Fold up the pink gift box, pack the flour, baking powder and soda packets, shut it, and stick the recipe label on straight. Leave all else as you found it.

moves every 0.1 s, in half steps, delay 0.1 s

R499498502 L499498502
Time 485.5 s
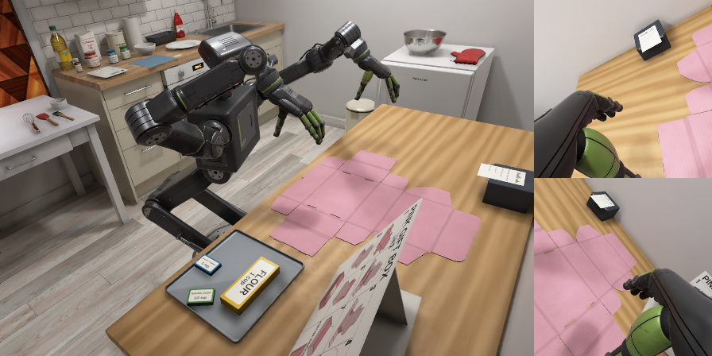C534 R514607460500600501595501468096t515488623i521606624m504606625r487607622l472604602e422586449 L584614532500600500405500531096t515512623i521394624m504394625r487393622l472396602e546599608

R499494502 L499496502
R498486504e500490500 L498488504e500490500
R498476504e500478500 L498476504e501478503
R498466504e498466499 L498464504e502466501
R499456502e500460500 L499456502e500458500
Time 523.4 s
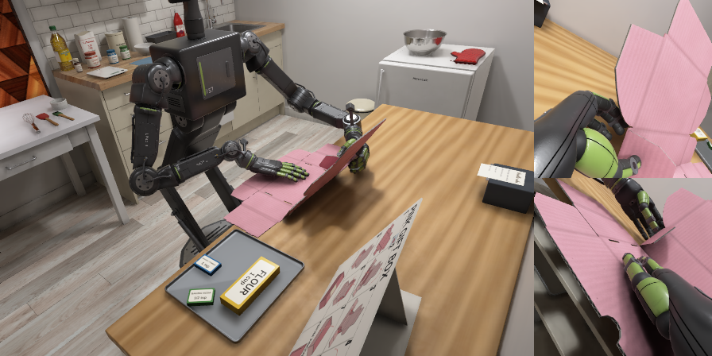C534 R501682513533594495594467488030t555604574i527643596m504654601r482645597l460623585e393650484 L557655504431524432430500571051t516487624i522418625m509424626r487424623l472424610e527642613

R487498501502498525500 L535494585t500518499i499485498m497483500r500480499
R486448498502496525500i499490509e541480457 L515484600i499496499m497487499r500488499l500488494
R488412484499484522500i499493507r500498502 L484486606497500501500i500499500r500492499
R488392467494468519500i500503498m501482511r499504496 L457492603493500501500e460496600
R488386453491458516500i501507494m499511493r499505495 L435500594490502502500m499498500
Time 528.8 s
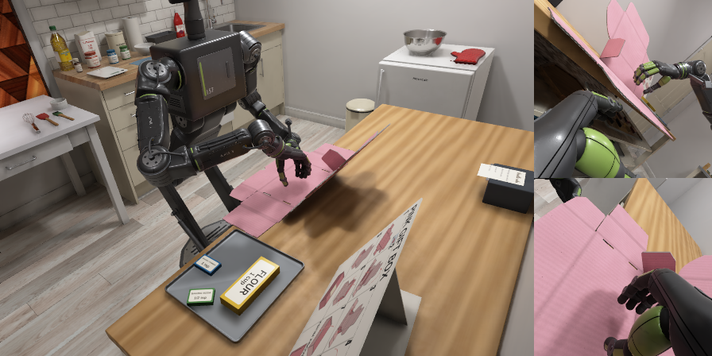C534 R510660488510599491571499570047t515516625i521578625m504578625r487578621l472580609e418621455 L500680559432495427428517567096t515512623i521394624m504394626r488393622l473399604e468650650

R503526499 L445496436e470510474
R500520500 L445496436e471510472
R497518501 L445496436e476508474
R498520499 L459498454e488504484
R498520499i500500501 L483500479e497502497
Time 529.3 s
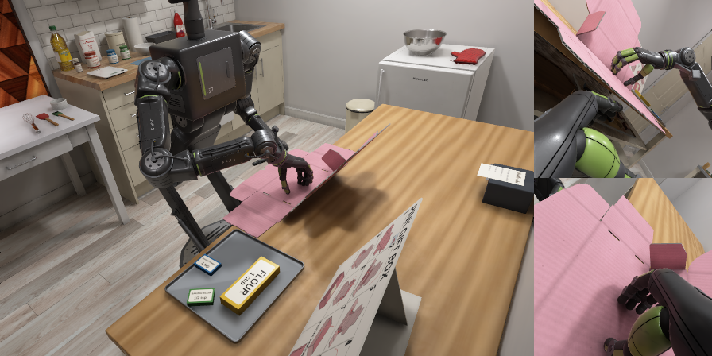C534 R511666488511599490571499570047t515515624i521578625m504578625r487578621l472580609e419623457 L485679541432495427428518567096t515512623i521394624m504394626r488393622l473399604e460653642

L500500496
hold
Rt501502500i501501501
Rt501503500i501502501
R497522497
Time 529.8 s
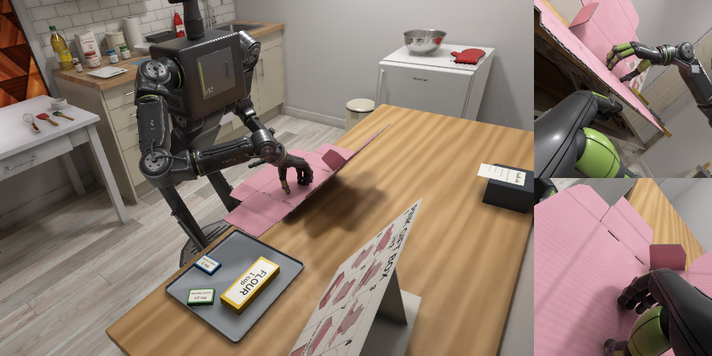C534 R511666488511599491571498570048t514514624i520576625m504578625r487578621l472580609e419623457 L483679539432495427428518567096t515512623i521394624m504394626r488393622l473399604e460653642

L504500500
Rt501504500i501503500 L507500499
hold
hold
hold
R498528499t501504500 L498470499504500500500
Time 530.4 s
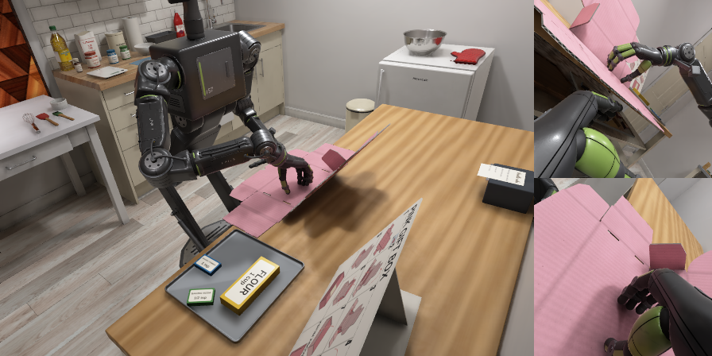C534 R511666488511599490571499570047t515515624i521577625m504578625r487578621l472580609e418623457 L484679539432495427428518567096t515512623i521394624m504394626r488393622l473399604e460653641

R498534499 L495440496508500497500
R496536498 L500428489511500496500
Ri501503501 L510428478513500495500
Rt502505500 L519430467520502494500
L523438462527504492500
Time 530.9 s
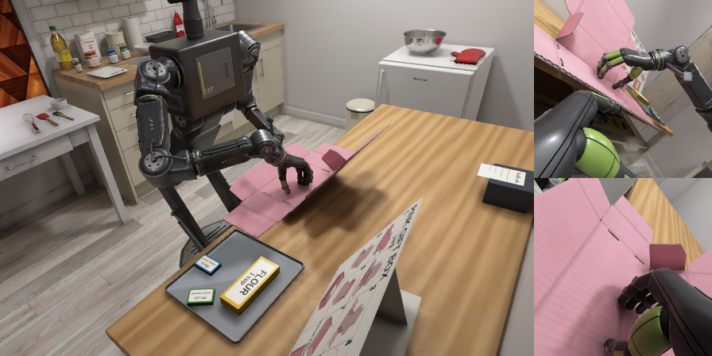C534 R511666488512599490571499570048t514515624i521577625m504578625r487578621l472580609e419623457 L484666537432504427428514568096t515512623i518396625m504394626r488393622l473399604e464649650

Rt502506500 L522454470524502491500i504497499e655470531
Ri501504501 L520468480517500492500i501499500e627468514
L516476483514500493500m503498499e585478500
L515476480511502494500m503497499e534498487
Rt502507501 L518478479514502493500m503496498
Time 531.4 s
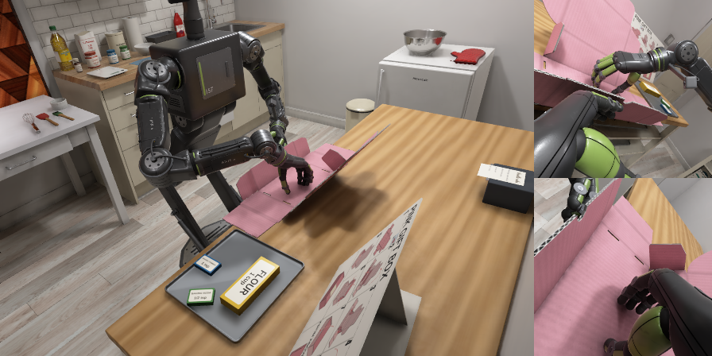C534 R512666488512599490571498570048t515514624i521577625m504578625r487578621l472580609e418623457 L487656531431522431430504571096t515512623i522395624m503396626r488393622l473399604e496643656

L527480473524502491500
Ri501505501 L539482467536502487500
Rt502507500 L544484465540502485500m501497499
L545490467539502480500m501497499
L543500471536504477500
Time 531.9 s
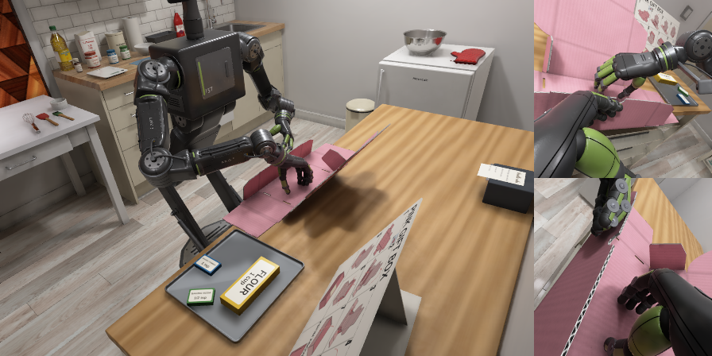C534 R511666488511599490571499570047t515516625i521578626m504578625r487578621l472580609e419623457 L494651525433544440431494572096t515512623i522394624m505395625r488393622l473399604e495651643

Ri501504500 L540508474533504475500m500496499
Rt502506499 L536514479527502479500m499497500r499496498l500498499
L529516484521502483500m499501501
L519514491514502489500m499502501r498493497l499496498
L512510497505500498500l498495497
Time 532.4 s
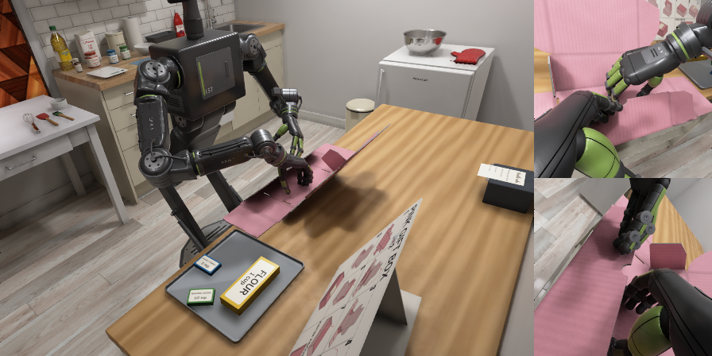C534 R511666488511599490571499570047t515516624i521578625m504578625r487578621l472580609e419623457 L502652519443570456432489572096t515512623i522394624m505391625r489399623l473400605e508652626

L501504507493502512500r496489497l498493496
L489496519481506524500
L482496527476510531500r497490497l498494497
Ri501503501 L481500529473514532500m500501500l499497499
Ri501503501 L480508531471516531500r499496499l499500500
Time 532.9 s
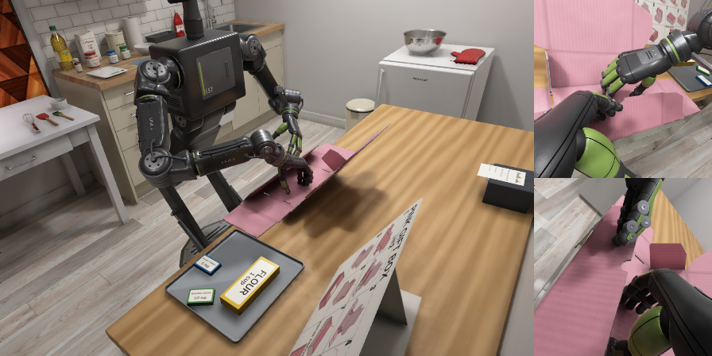C534 R511666488511599490571499570047t515516624i521578625m504578625r487578621l472580609e419623457 L499651523434558452436490576096t515512623i522394624m504393625r487391620l472395602e506651634

L477518532467516529500r500499500l500501501
Ri501503501 L476530535466516527500r500500501e461488553
L475540542467514525500r500502501e442500538
L481548548470510519500r501504502
Rt502507500 L491550555475506513500m499500500r501505501
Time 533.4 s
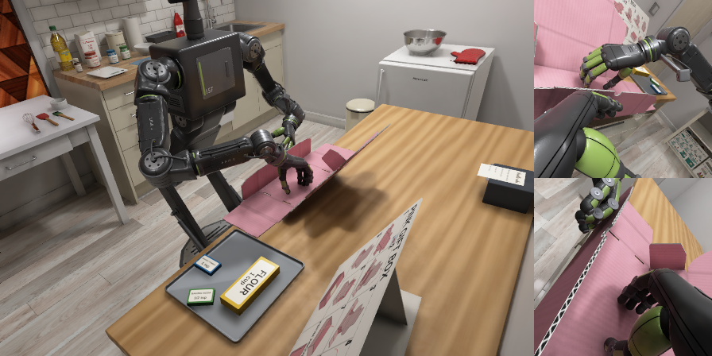C534 R511666488512599490571498570047t515515624i521578625m504578625r487578621l472580609e418623457 L491654532416525451450500586096t515512623i522394624m504394625r486388620l472395602e497647649

Ri501503501 L513538565481500503500
L537524571487496494500r501502500
L549518572489494491500
Ri501503501 L551518568487494490500
L544518559483490484500
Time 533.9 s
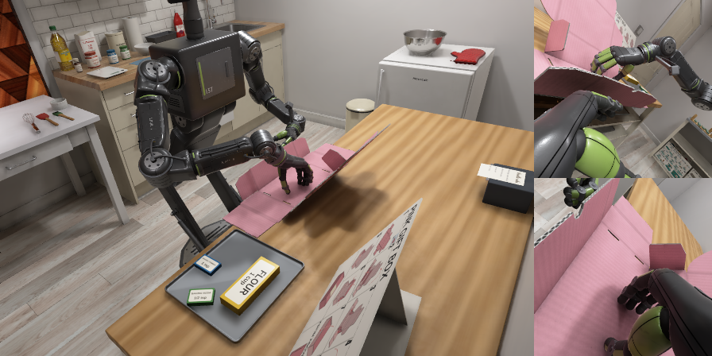C534 R511666488512599490571498570047t515515624i521577625m504578625r487578621l472580609e418623457 L495663550417516447449515585096t515512623i522394624m504394625r487393621l472395602e483645656

Rt502508500 L538516547476484476500
L533516539472482475500
L531518533474482475500
L522512520483488484500
Rt502508500
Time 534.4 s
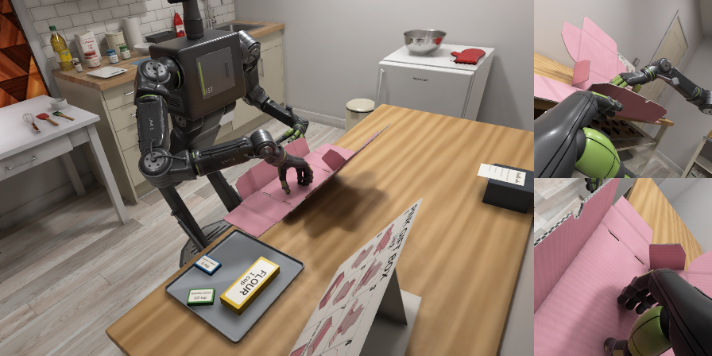C534 R511666488512599490571498570047t515515624i521577626m504578625r487578621l472580609e418623457 L506667563429518432443543570096t515512623i522394624m504394625r488393621l472395602e473647655

hold
L502500496500502500500
hold
hold
hold
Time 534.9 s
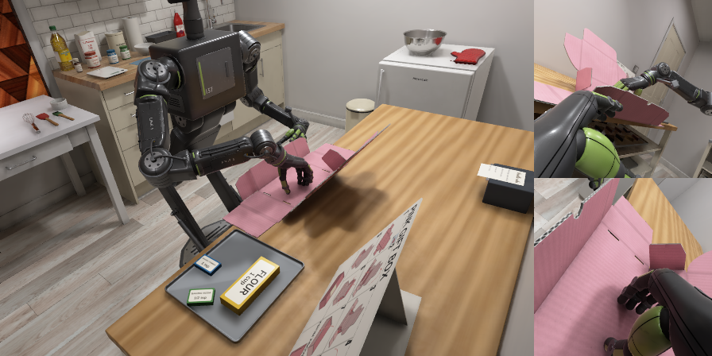C534 R511666488512599490571498570047t515516625i521577626m504578625r487578621l472580609e418623457 L506668564431518430444547568096t515512623i522394624m504394625r488393621l472395602e472647654

Rt502509500
hold
L514496493500498500500t500487501i499513501m500510500r500510500l500507504
Ri501504500 L537482479500490500500t500486501i499514501m500512500r500513500l500509505
Rt502508499 L555474465502484501500t500493501i500507501m500512500r500512500
L552478457503478503500t499496500i500503500m500505500
L540484454500472504500t499497500i500502500m501500500l500503501e488510484
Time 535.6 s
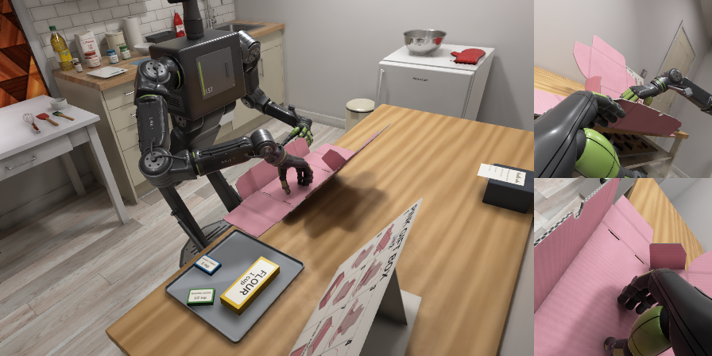C534 R511666488511599490571499570047t515516625i521578625m504578625r487578621l472580609e419623457 L514664559437518425438547563080t515500625i521406626m504406625r488406621l472404607e474649652

L529488454500470504500t500488500i500507500m501500500e476510481
Ri500503501 L521488452502472505500t501479500i500511500m500503500
L515488452505474509500t500502500i500499500m500501500
L507488455507476514500
L499488458511480520500
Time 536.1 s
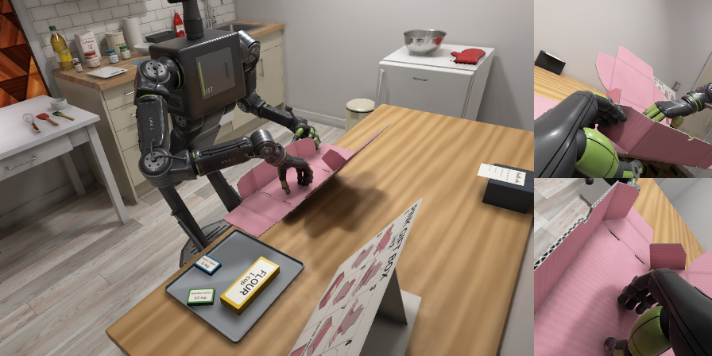C534 R511666488512599490571499570047t515516624i521578625m504578625r487578621l472580609e419623457 L521660546456517412422541547063t515489625i521413626m504410625r488407621l472406607e469652647

Ri501503501 L496490465511486520500
L497494481508494512500i501497500
hold
L503500497i501497500
L503500497500500500500i500498499
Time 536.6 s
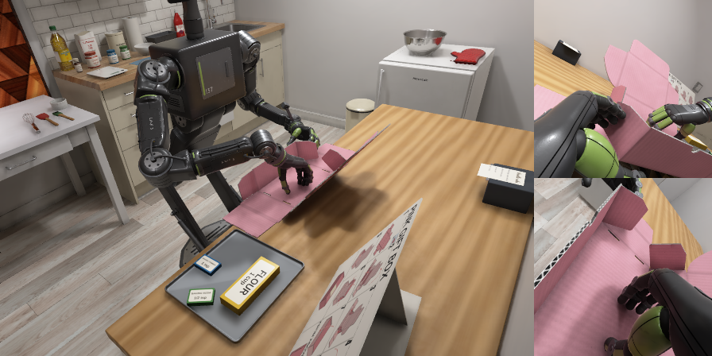C534 R511666488512599490571498570047t515516624i521578625m504578625r487578621l472580609e418623457 L520658541462518409414529542074t515498625i521409626m504409625r488407621l472406607e469650649

L503498488503498503500t500492500i500507500m500509500r500510500l500515502
L504494467511496514500t500490500i500510500m500512500r500512500l500518502
L504490456516496518500t500490500i500512500m500512500r500512500l500516501
L500488465514500513500t500490500i500511500m500512500r500512500l500512500
L495490476512504507500t500491500i500512500m500512500r500512500l500512500e680418538
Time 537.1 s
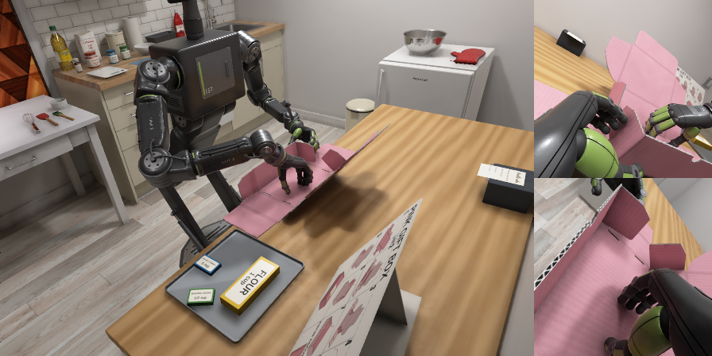C534 R511666488512599490571498570047t515516624i521578626m504578625r487578621l472580609e418623457 L520657534462522410411518542053t515488625i521419625m504421625r488420621l472424609e482647654

L495494482514504508500t500491500i500512500m500512500r500512500l500512500e684402513
L499498488518504508500t500490500i500513500m500512500r500512500l500506500
L497502488521506507500t500495500i500504500r500509500l500503500
Ri501503500 L493500486521508507500t501494498i500501499m500499499r500502500l500497500
L491500485517508505500i500499499r500499500
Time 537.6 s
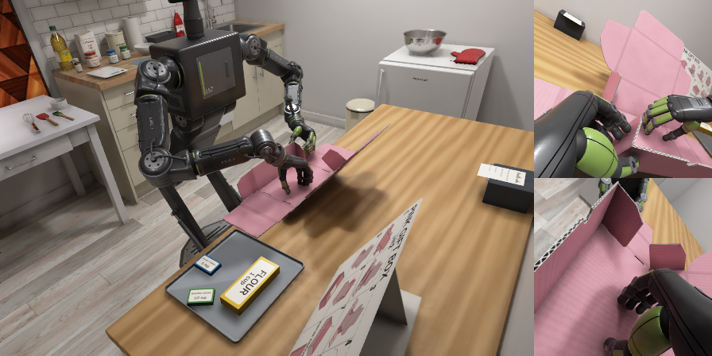C534 R511666488512599490571498570047t515515624i521577626m504578625r487578621l472580609e418623457 L518655531456532416412506548028t514478625i521434626m504436626r488437622l472436609e521626656

L490500487513508501500t502490498i500506499m500503499r500504500l500504500
Rt502509500 L492500488509508500500t501493499
L494498489506508501500
L494498489504508500500t500495499i500504499m500503499
L494500489503508499500t501494499i500503499m500502499r500502499
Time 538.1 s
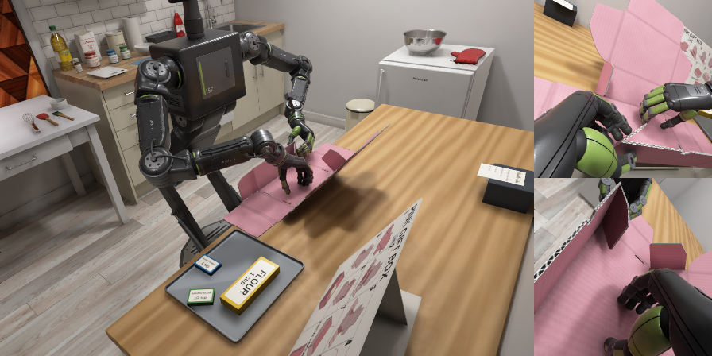C534 R511666488511599490571499570047t515516625i521578625m504578625r487578621l472580609e419623457 L515655529450539423416500554018t514472623i521438625m504438625r488440622l472440609e531619651

L493500490503506499500t501493499i500503499m500502499
Ri501503501 L495500491503506499500t502493499i500503500m500502500r500502499e516488488
L495500491503508499500t502492499i500503500m500503500r500501500l500501500e519484487
L497500492503508497500t502491498i500504500m500503500l500502500e516486488
Rt502510499 L499500493503506499500t502490498i499505499m500504500l500503500
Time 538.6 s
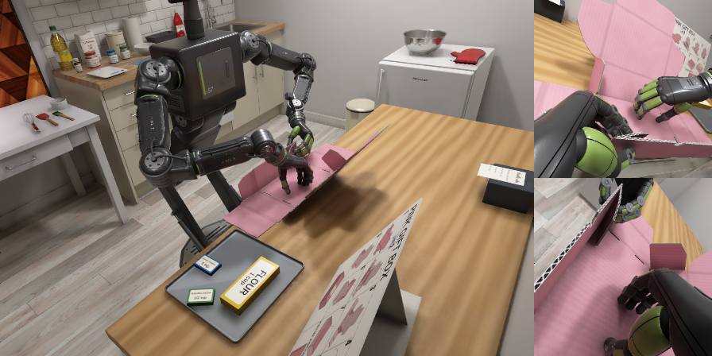C534 R512666488511599490571499570047t515515625i521578625m504578625r487578621l472580609e419623457 L513655528446542427420500560009t515465623i521442624m504441624r487441621l472440609e535616648

L501500492t501491497i499505498m500505499r500503499l500503500
Ri501503501 L501500492502504501500t501491497i499506498m500505498e511490490
Lt501489496i500507498m500506498r501503499e513488486
Lt502488496l501502499
L498502495500500500500t502486495
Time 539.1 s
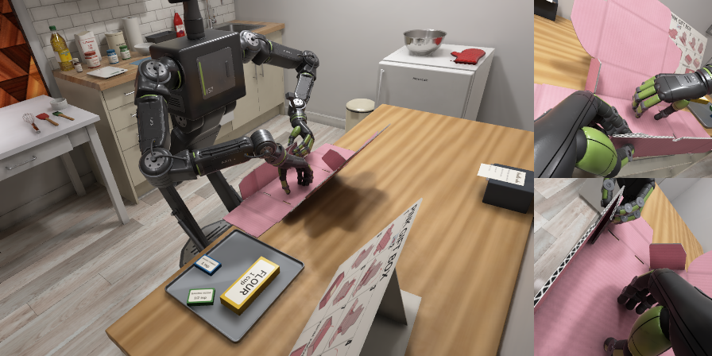C534 R512666488511599490571499570047t515515625i521577625m504578625r487578621l472580609e418623457 L513655527444544429422500562004t515463622i520445624m504443624r488442621l472443609e538613646

Lt502484494i500508497m500506498
Ri500503501
Lt502486496i499507498l501500500
Lt502489497i499506498m501505498
Rt502507499i501507501m500503500r500503500l500503500 Lt501492498i500504499m501504499r500501500l500499500
Rt502494501i501521500m500515500r500515500l500511499 L501502498t501496499i500502499m500502499l499500500
Rt503481501i501536495m500523501r500524501l500520495 L505502502t500500499i501499500m499499500r500499500
Rt503475499i501540493m500523500r500521500l500517494 L513502510t500502500i500497500m499497500r500497500l500498500e500486511
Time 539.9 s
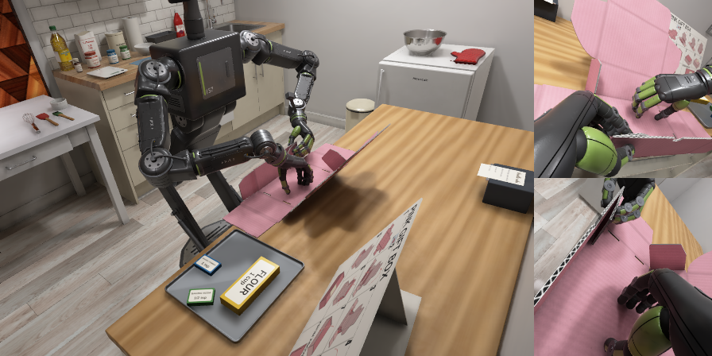C534 R511666488512599491571498570050t515515624i521577626m504582626r487583622l472585610e418623457 L513655527444544429422501562004t515464623i521445624m504444625r488442621l473443609e538613646

Rt504472497i501523494m500515499l500511495 L523502521t500504500i500495500m500495500r500496500l499496500e498478519
Rt505472495i500499501r500507499l500506497 L533500534t500515501i500484501m500488500r500488500l500482500e485480535
Rt506474495i499492504 L539500541t501522500i500482500m501485500r500483500l499482501e471486551
Rt507482495m500501500 L539498541i500482500m500486500e464492552
Ri499496502 L535498539t500507500i500491500m500490500r500491500l501491500
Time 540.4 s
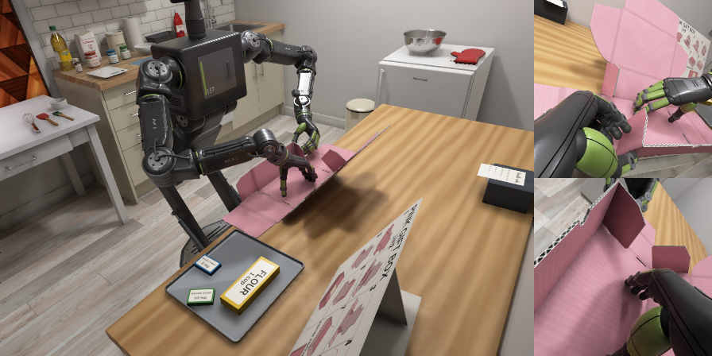C534 R512668489511599490571499571096t516487622i522610622m504609623r487606622l472603603e419623457 L520656535444543429422500562031t515478624i521431625m503432625r488431621l472428610e535609654

Rt506498499i500496502m500496503 L533500539i500497501m500495500
R488504497t504500500i500495502m500495503 L533488534500504496500t500497501l501497499
R480466500500502504500t504502501m500494503 L529460524501512487500i500501500
R468440493505508502500t504504501i500497501m501493502 L519448506503522477500
R454434475514516498500t499504502i501500500m500499500 L507454490503528469500
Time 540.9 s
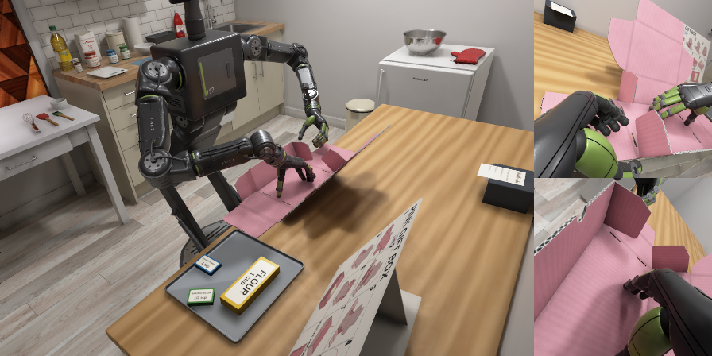C534 R510666489511599491571499570096t520482621i521605625m504606626r487607622l472604602e417623456 L529652545443546432424503565047t515485624i521422626m504422625r488422621l473420609e527606663

R442454459524524495500t495504502i500502500 L501466483503530464500
R437470450528528495500m500502499 L499470482505532463500
R436482446529528493500t496502501 L500472480505532463500
R437486444529528493500 L500472480505530463500
R442490442528528495500 L499472482505532465500r499500500
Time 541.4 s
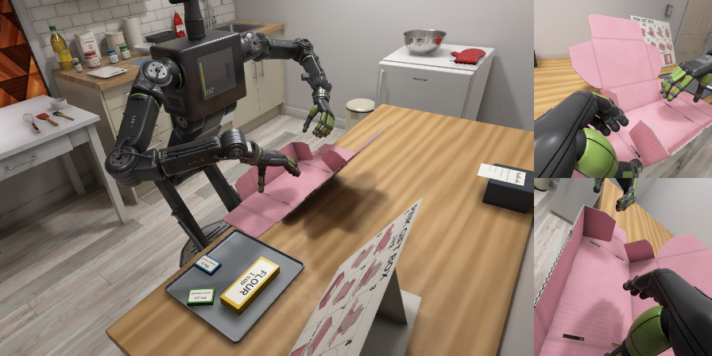C534 R496654478515598509584482552096t516487623i521605625m504606626r487607622l472604602e395617453 L531644542445567451450520584047t515484625i521422625m504422625r488422621l473420609e533602659

R452492444528528495500e429470508 L499472482505532465500
R464498447529530493500e444476508 L497474481503532462500e518520464
R477500448529530493500 L494474478503532462500
R483504449529528493500 L490480474505532465500
R488504449528528495500 L485484465505532465500
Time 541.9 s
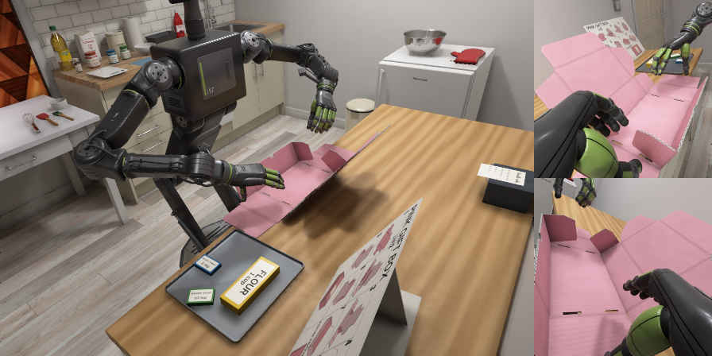C534 R485653464526592530592467520096t515488623i521604625m504606626r487607622l472604602e377611455 L531638537459586469486528595047t515484625i521422625m504422625r487422621l473420609e538606650

R489506451528528495500 L476492455505532465500
R489506451529530493500 L471496446505530463500
R489506451529530493500 L470498445505532463500
R489504451527528492500 L470498445505532465500
R497506453527528494500 L470500445503532464500
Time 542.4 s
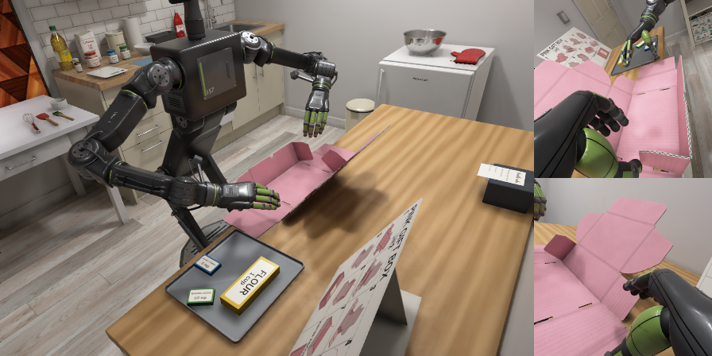C534 R483654451542579544591461484096t515488623i521604625m504606626r487607622l472604602e372613458 L526637525483597482524522595047t515484625i521422625m504422625r487422621l473420609e546612629

R508508451528528495500 L469500447503532464500
R526508450529530493500 L470508445505530465500
R544510449529530493500 L472524440504528467500
R559512450528528495500e556532496 L477548444502522477500
R568512449527528494500e566530494 L490576454500510489500
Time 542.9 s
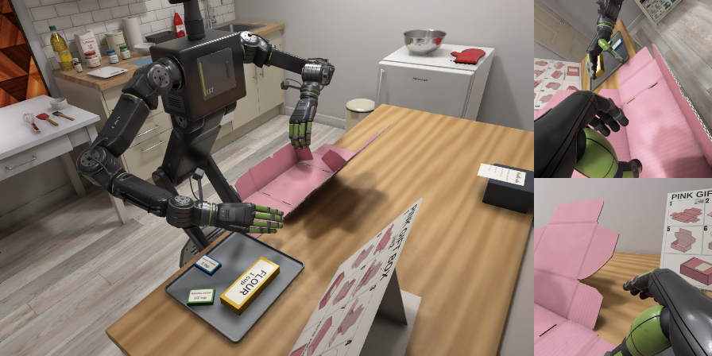C534 R488656437559563550579465450096t515488623i521604625m504606626r487607622l472604602e377621460 L519639509511599487554505584047t515484625i521422625m504422625r487422621l473420609e549612604

R576512461525528493500e569530497 L499596471
R580514483522524494500 L504606486498500499500
R578514512515518496500 L503588497
R569516546507510499500 L502552501
R547512551 L501526503
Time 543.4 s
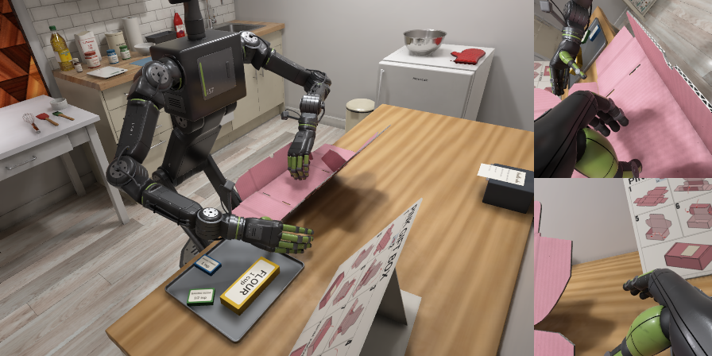C534 R509660429573549548564475428096t515488623i521604625m504606626r487607622l472604602e395629460 L519664501516598487559501581047t515484625i521422625m504422625r487422621l473420609e543622599

R522504529 L499520502
L500524504
hold
Li500498501
Lt501498500
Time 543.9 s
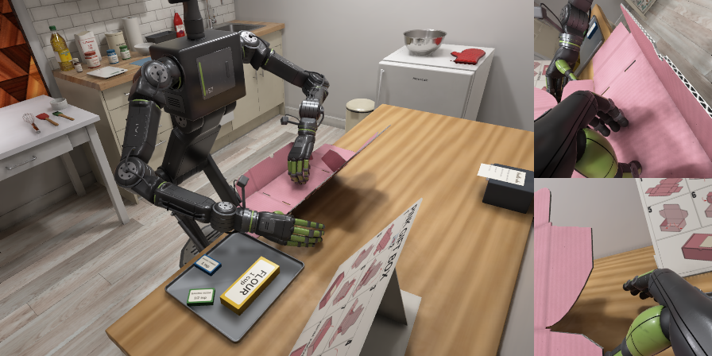C534 R515662435574549547563476426096t515488623i521604625m504606626r487607622l472604602e398631461 L518666500516598486558502581048t514486624i521424625m504422625r487422621l473420609e542623598

Lt501497500i501497501
hold
Li501496500
R502498501 Lt502496500
Li501496501
Li501496501
Lt502496501
hold
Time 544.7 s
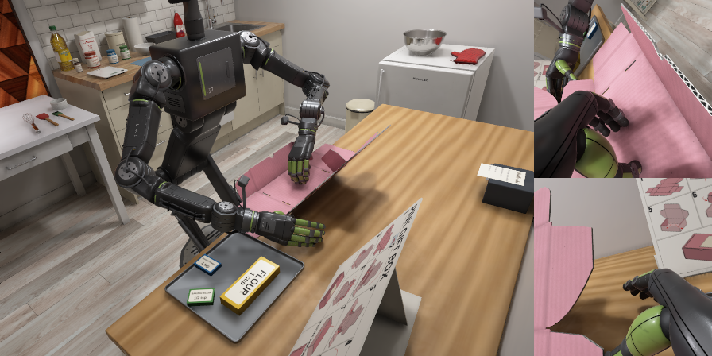C534 R516662436573549547563476427096t515488623i521604625m504606626r487607622l472604602e398630461 L519666500516598486559502581047t515485624i521423625m504422625r487422621l473420609e542623599

Li501495501
Re502508505
Re504518515 Lt502496500
Re506526522
Re508530526
Re510532526
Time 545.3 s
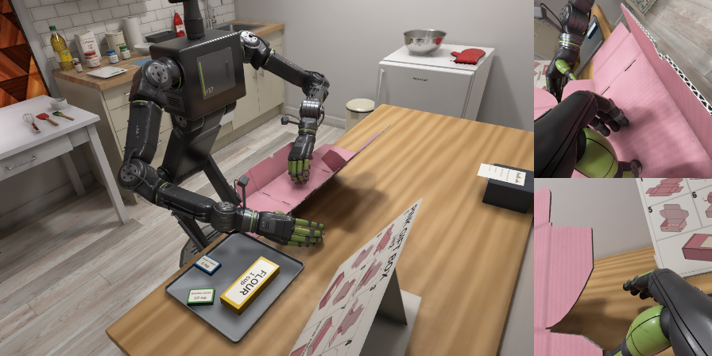C534 R516662435574549547563476427096t515488623i521604625m504606626r487607622l472604602e399634464 L519666500516598486558502581047t515484625i521423625m504422625r487422621l473420609e542623599

Re513532530 Li500495501
Re517534531
Re519530532
Li501494500
R501500498 Li501494500
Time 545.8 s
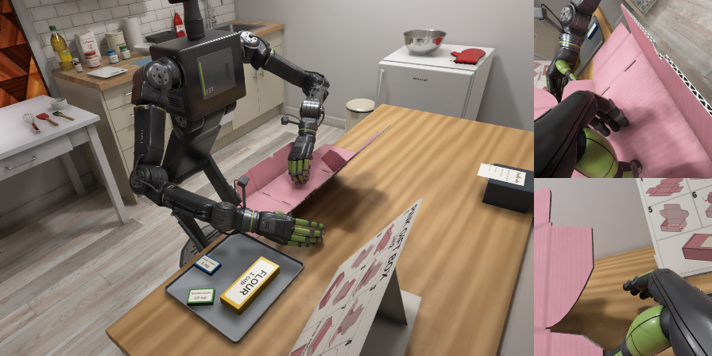C534 R516662436573549547563476427096t515488623i521604625m504606626r487607622l472604602e403642472 L519666501516598486559502581047t515484625i521423626m504422625r487422621l473420609e542623599

hold
hold
hold
R482494507t500511502i500490501m500491500r500490500l500493504 L501530503
R462488516500496500500t500513502i500488501m500488500r500488500l500491505 L501536503
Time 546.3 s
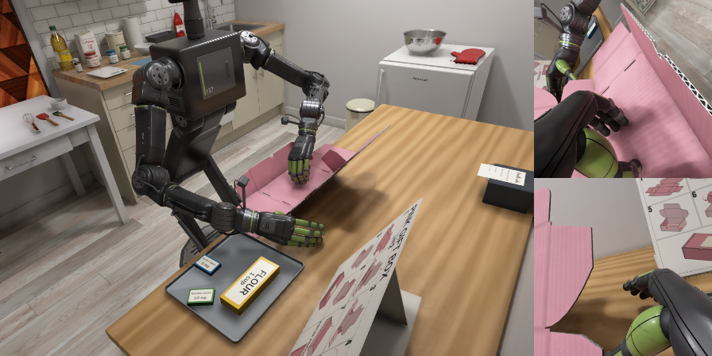C534 R515662436573549547563476427096t515488623i521604625m504606626r487607622l472604602e403643472 L519666501516598486559502581047t515484624i521422625m504422625r487422621l473420609e542623599

R463484525501488503500t500512501i500489500m500489500r500488500l500491504 Lt502496500
R477482532503480503500i500498499m500496500r500495500l500496502 L500538504
R486484537504476502500t500498500i500502500m500501500r500497500l500499500
R489486541504476502500t501500501i500497501m500498500 Lt503495500i501493501
R494490543505474504500t501513501i500489501m500494500
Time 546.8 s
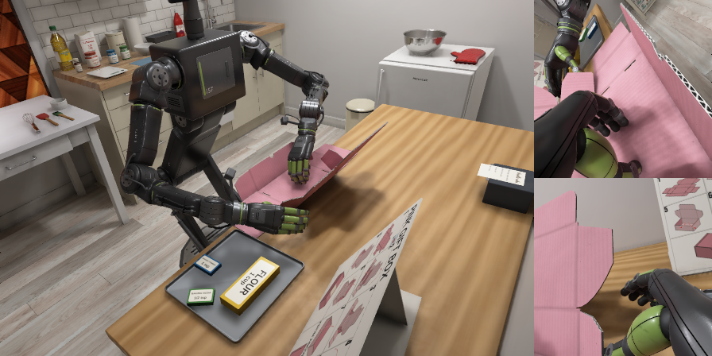C534 R507657445565549558574478436077t514503626i521594625m504595626r487593622l472593608e395641472 L519666500517598486558502581047t514485624i521423625m504422625r487422621l473420609e542623598

R500492544507474505500t502529499i500481500m500489499
R510494542511472505500t502529498i500484499
R517494536513472506500t503521495i500489499m500492499
R515496520509482504500t501472497i500515499m500506500l501498501 Lt504494500
R508498506t501461497i500518500m500508501 Li501492501
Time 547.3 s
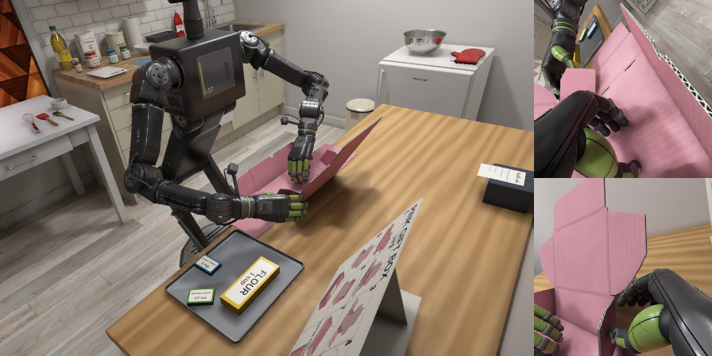C534 R507655456547546576588485455030t515533624i521573625m504583625r487593622l472594607e399640469 L519666500517598485558502581047t514485624i521423625m504422625r487422621l473420609e542623599

Rt501458497i501520500
Rt502474495i502515499l500501500
Ri503513499
Rt500502501i503512498
Rt499513504 Li503493501
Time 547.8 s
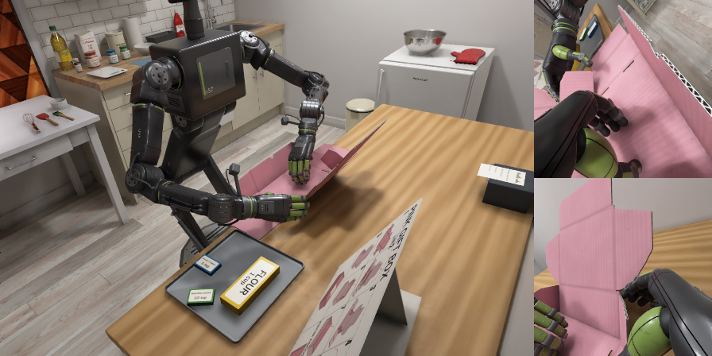C534 R507655457545546576588487455091t516485620i519591626m504592626r487593622l473593608e400639469 L519666500517597485558502581047t515484624i520422625m504422625r487422621l473420609e542623598

Rt499516504i504509498
hold
Rt500504501m500498500r500498500l500498501 Li503493501
R514490504503494499500t500512500i502502500m500488500r500488500l500489502
R527484514510484502500i501501500r500488500l500489501 Li504493501
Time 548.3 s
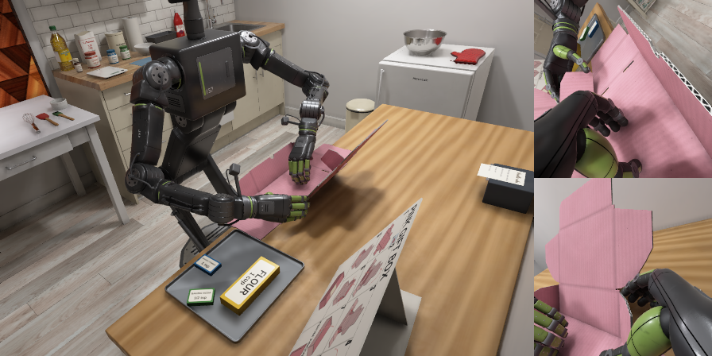C534 R507656457545545577589487456076t515501625i520594625m504591626r487592622l473592608e400639469 L519666500517597485558502581047t515484624i520422625m504422625r487422621l473420609e542623599

R530484522512486503500i501500500m500488500r500488500l500488500 Lt503494501
R521490527510494502500t500510500m500487500r500488500l500490500
R516496529511500500500t500510500m500487500r500488500l500488500
R517498531511502500500t500510500m500487499r500488500l500488500 Lt504491500
R520500533511500500500t500497500m501486499r500488500l500489500 Lt504490500
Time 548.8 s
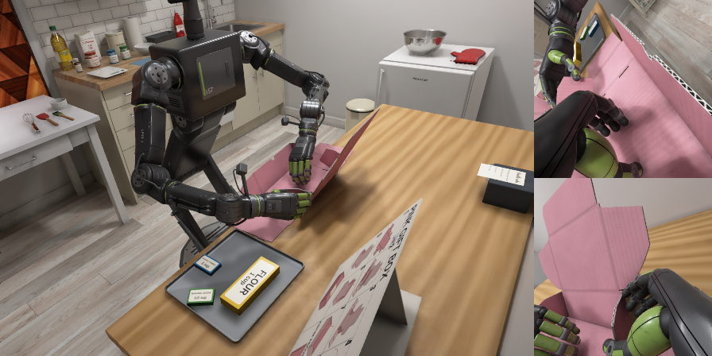C534 R511653459542538583590494457055t516514625i518592625m503575626r487571622l473572609e405639468 L520666499517597485558502582051t514488625i521422626m504422625r487422621l473420609e542623598

R520502535511498500500m501486499r500492500l500495500 Lt504491500i504494501
R520504535511498500500m501486499r500494500l500495500 Lt501490499i501501500m500502500
R520504535510498502500t499503499i502501500m501491499r500502500l500503500 L494538508t501484498i500506499m500503499
R515508535508498501500t499518498i501494500m501495498r500514500l500513500 Lt501474495i500510498m500506498
R511510535506500501500t500532495i500487500m502492497 Lt503463492i501513497m500507498
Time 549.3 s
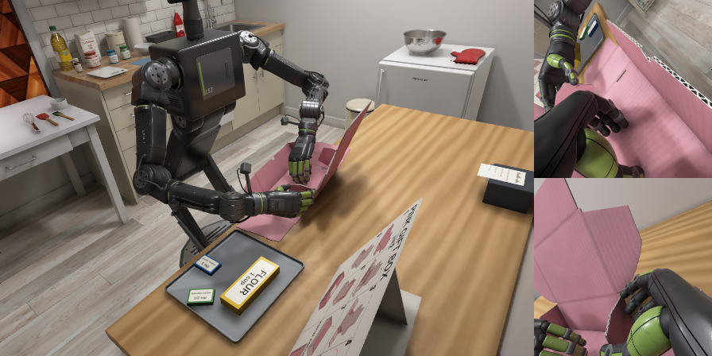C534 R515653462546531583588497452058t517507624i520590626m503571626r487562622l472565609e406641470 L519666500517597486558501582051t514491625i520427624m504424625r487422621l473420609e542623599

R510512533504502500500t501538492i500482499m502490496 Lt504468494i501510499
R510512526504504500500i500480500 Lt504486498i501502501m500500501
R508512517504504500500t500534491i499473498m500493499r500498500l500498500 Lt499518505i501491503m500496502r500503500l500504500
R507512514504506502500t499530491i499477498m500492500r500495500l500495500 Lt498525506i502480505m500492502r501500500l500500501
R508510517504506500500t498524492i500483497m500488499r500492500l500492500 Lt498529505i502475505m500494501r500499500l500499500
